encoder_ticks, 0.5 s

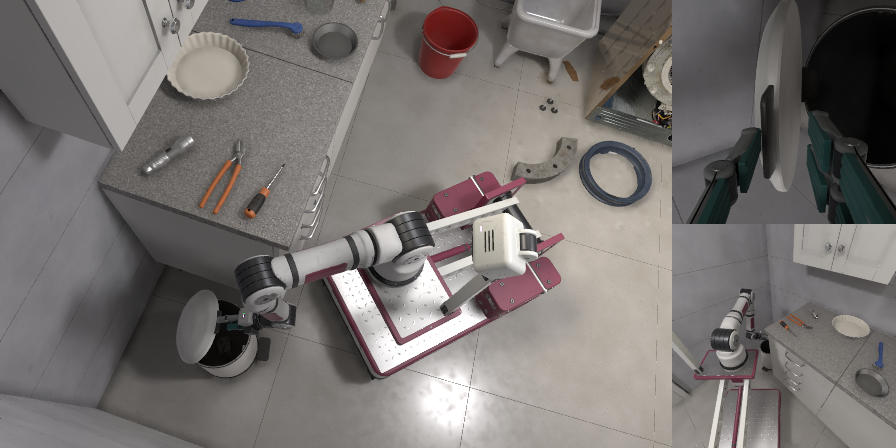R joints 7 77 4 117 24 -63 -87, 817 -107 563, 64 -39 -67, -57 35 -74, 35. Torso joints 324. Camera 793 294 2264, -24 -30 -92, -89 45 9
2126,2923,2099,3384,2327,1332,1055,35,324

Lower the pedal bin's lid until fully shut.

2083,3099,2113,3316,2342,1189,1099,31,326
